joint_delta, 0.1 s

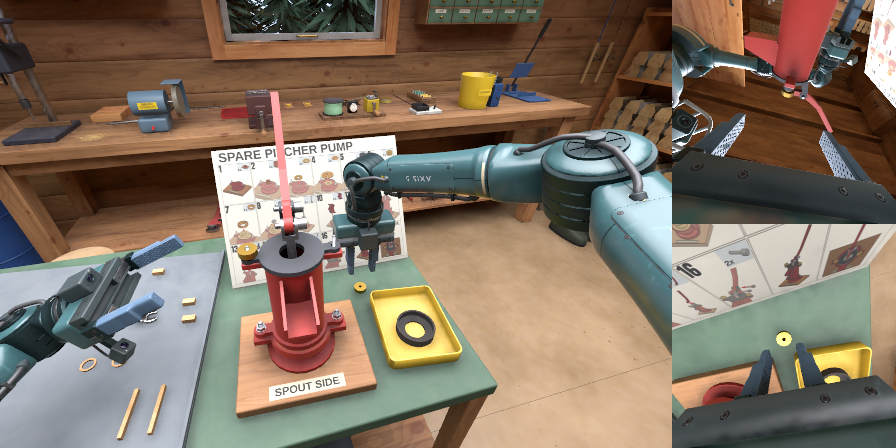R joints 97 22 -115 66 -74 73 40, 575 -164 72, -1 -1 -100, -1 -100 1, 34. L joints 26 41 -28 88 -19 70 -94, 458 149 225, 0 -91 41, 100 0 0, 104. Torso joints 411. Base. Head -11 34. Camera 116 -17 507, 81 -16 -57, -20 -98 0

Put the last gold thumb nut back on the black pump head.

R472493495487487473500500 B500500500 E500500
